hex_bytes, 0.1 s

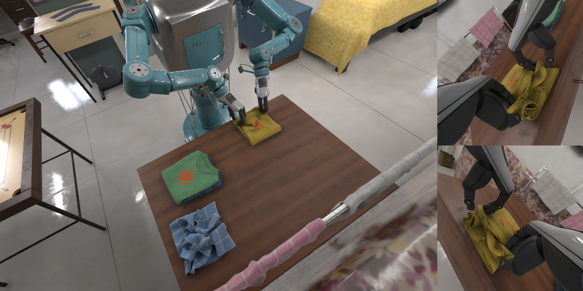R 2 676 623, 4 100 -7, 73 -8 -68, 22, tips 15 29 124, 21 65 125, 4 66 125. L 115 671 681, 4 100 -7, -8 8 99, 21, tips 15 -29 124, 21 -65 125, 4 -65 125. Base. Camera 1430, -10 81 58, 99 12 0

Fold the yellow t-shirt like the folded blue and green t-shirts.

8137C8801835811804C7180080080080080080080080080081C8388017D2816801C67800800800800800800800800800800800800
